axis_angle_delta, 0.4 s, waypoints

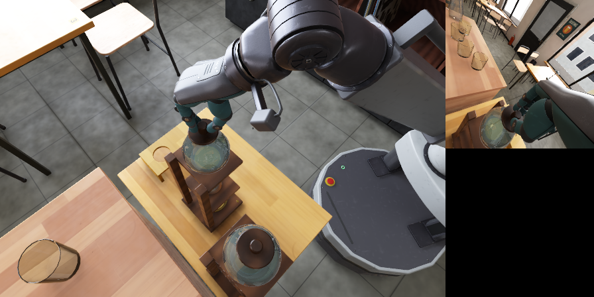R 788 -92 416, 3 -1 -100, 86 -50 3, 12, tips 15 34 122, 23 61 123, 6 61 123, -8 30 71, -17 31 63. Base. Camera 817 157 789, -11 -46 -88, -96 27 -2

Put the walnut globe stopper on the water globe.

position: -0.4 0.0 2.5; gripper: 1.7; thumb: 0.0 -0.3 0.0; index: 0.0 0.4 0.0; middle: 0.0 0.3 0.0; ring: 0.0 0.0 -0.1; little: 0.1 0.0 0.0
base: 0.0 0.0 0.0
